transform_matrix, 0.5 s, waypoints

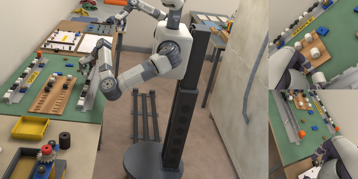R 355 -440 225, 0 0 -100, 77 64 0, 25, tips 15 19 124, 15 75 125, 6 43 74, -10 40 66, -21 39 59. L 529 -1 62, 0 0 -100, -100 -1 0, 10, tips 15 -28 125, 15 -62 126, 7 -44 65, -9 -41 57, -21 -40 52. Base. Camera 301 1512 813, -5 -88 -48, -99 -1 12
right matrix: -0.642 0.767 0.001 0.355 0.767 0.642 -0.001 -0.440 -0.001 0.000 -1.000 0.225; gripper: 0.025; thumb: 0.015 0.019 0.124; index: 0.015 0.075 0.125; middle: 0.006 0.043 0.074; ring: -0.010 0.040 0.066; little: -0.021 0.039 0.059
left matrix: 0.007 -1.000 0.004 0.529 -1.000 -0.007 -0.002 -0.001 0.002 -0.004 -1.000 0.062; gripper: 0.010; thumb: 0.015 -0.028 0.125; index: 0.015 -0.062 0.126; middle: 0.007 -0.044 0.065; ring: -0.009 -0.041 0.057; little: -0.021 -0.040 0.052
base: 0.000 0.000 0.000

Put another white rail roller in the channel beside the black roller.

right matrix: -0.641 0.767 0.001 0.355 0.767 0.641 -0.001 -0.440 -0.002 0.000 -1.000 0.225; thumb: 0.014 0.020 0.125; middle: 0.006 0.044 0.074; ring: -0.010 0.041 0.066
left matrix: 0.006 -1.000 -0.001 0.507 -1.000 -0.006 0.000 -0.014 0.000 0.001 -1.000 0.052; gripper: 0.000; thumb: 0.016 -0.044 0.120; index: 0.018 -0.046 0.121; middle: 0.007 -0.045 0.063; ring: -0.010 -0.043 0.056; little: -0.022 -0.042 0.050
